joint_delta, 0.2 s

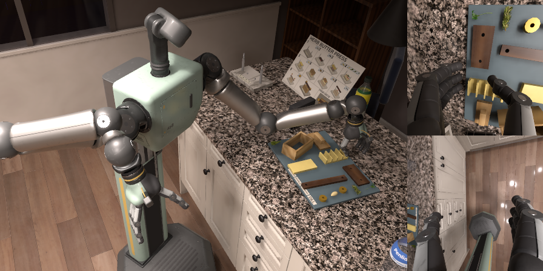R joints 41 114 -5 139 -75 26 -104, 381 -386 339, 43 8 -90, -38 -89 -26, 126, tips 0 -75 145, 23 74 147, 0 74 147, -23 74 147. L joints 43 16 19 74 -9 -107 38, 663 499 116, 18 11 -98, -56 -80 -20, 46, tips 0 33 145, 23 -31 147, 0 -31 146, -23 -31 146. Torso joints 811. Base. Camera 865 -866 1187, -45 63 -63, 81 59 1

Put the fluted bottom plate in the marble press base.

R498500501500500499500500 L513502496465502504501506t500504500i500496500m500496500r500495500 B500500500
